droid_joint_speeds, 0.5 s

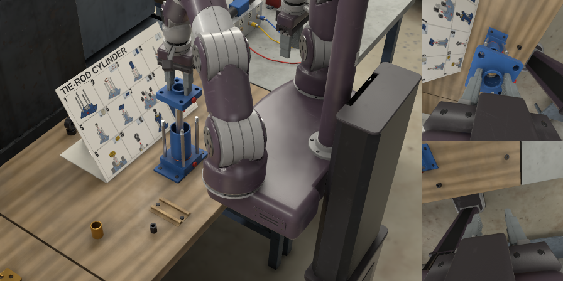R joints 46 6 25 125 0 23 -45, 248 -381 298, -1 1 -100, 0 -100 -1, 46. L joints -38 35 17 87 0 40 -41, 411 -85 278, 0 0 -100, -98 -19 0, 40. Torso joints 881. Base. Camera -432 974 1321, 42 -60 -67, -82 -57 0

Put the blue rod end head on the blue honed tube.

[0.00, 0.00, 0.00, 0.00, 0.00, 0.00, 0.00, 0.51, 0.01, 0.15, 0.07, -0.05, 0.00, -0.17, 0.01, 0.68, 0.000, 0.000, 0.000, 0.000]
